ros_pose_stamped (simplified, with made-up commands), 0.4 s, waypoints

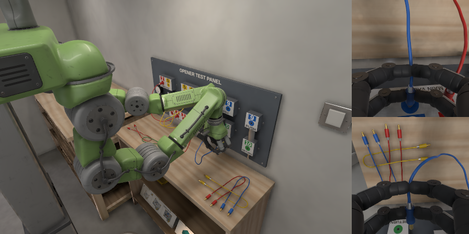R 512 -227 218, 12 0 -99, 4 100 0, 0, tips 19 -7 130, 18 6 130, -18 10 129, -18 -12 130. L 649 -87 174, 25 12 -96, -2 99 12, 0, tips 19 6 128, 18 -3 129, -18 -11 129, -18 11 129. Base. Camera -50 -666 805, 54 67 -51, 76 -65 -6
right_pose: {position: {x: 0.5119, y: -0.2270, z: 0.2180}, orientation: {x: 0.018, y: 0.998, z: 0.000, w: 0.060}}
right_gripper: {position: 0.0000}
right_thumb: {thumb_x: 0.0188, thumb_y: -0.0074, thumb_z: 0.1299}
right_index: {index_x: 0.0184, index_y: 0.0055, index_z: 0.1301}
right_middle: {middle_x: -0.0184, middle_y: 0.0104, middle_z: 0.1288}
right_ring: {ring_x: -0.0184, ring_y: -0.0121, ring_z: 0.1295}
left_pose: {position: {x: 0.6488, y: -0.0869, z: 0.1741}, orientation: {x: -0.002, y: 0.990, z: 0.062, w: 0.127}}
left_gripper: {position: 0.0000}
left_thumb: {thumb_x: 0.0194, thumb_y: 0.0058, thumb_z: 0.1284}
left_index: {index_x: 0.0184, index_y: -0.0034, index_z: 0.1294}
left_middle: {middle_x: -0.0184, middle_y: -0.0105, middle_z: 0.1293}
left_ring: {ring_x: -0.0184, ring_y: 0.0114, ring_z: 0.1293}
base: {forward: 0.0000, left: 0.0000, turn_left: 0.000}

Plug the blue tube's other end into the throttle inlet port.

right_pose: {position: {x: 0.5127, y: -0.2271, z: 0.2175}, orientation: {x: 0.018, y: 0.998, z: 0.000, w: 0.059}}
right_thumb: {thumb_x: 0.0187, thumb_y: 0.0016, thumb_z: 0.1236}
right_index: {index_x: 0.0184, index_y: -0.0102, index_z: 0.1199}
right_middle: {middle_x: -0.0184, middle_y: -0.0029, middle_z: 0.1212}
right_ring: {ring_x: -0.0184, ring_y: 0.0022, ring_z: 0.1214}
left_pose: {position: {x: 0.6640, y: -0.0864, z: 0.1818}, orientation: {x: -0.001, y: 0.989, z: 0.062, w: 0.133}}
left_thumb: {thumb_x: 0.0187, thumb_y: -0.0152, thumb_z: 0.1113}
left_index: {index_x: 0.0184, index_y: 0.0284, index_z: 0.0979}
left_middle: {middle_x: -0.0184, middle_y: 0.0221, middle_z: 0.1005}
left_ring: {ring_x: -0.0184, ring_y: -0.0213, ring_z: 0.1007}
base: {forward: -0.0003, left: 0.0000, turn_left: 0.000}
